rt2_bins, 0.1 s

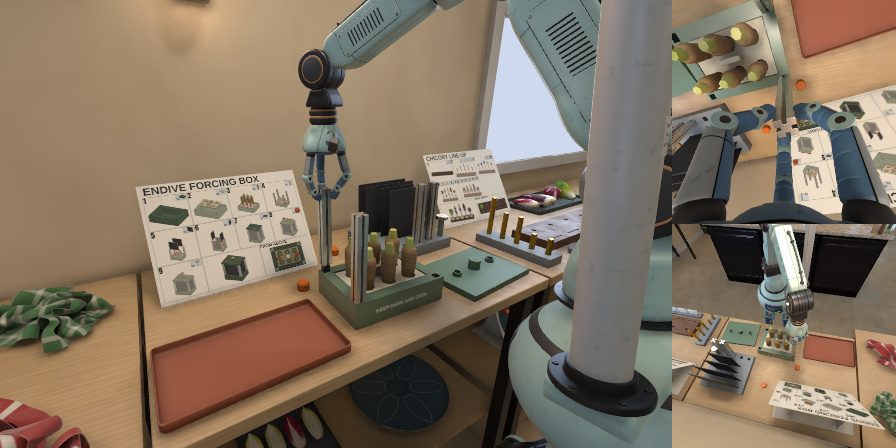R 446 217 265, -1 -1 -100, 75 67 -1, 23, tips 0 -20 146, 18 10 146, -16 9 146. Base. Camera -180 585 449, 80 -50 -34, -54 -84 0

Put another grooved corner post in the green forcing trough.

0 128 128 126 128 128 128 240 128 128 128 128 128 128 128 128 128 128 128 128
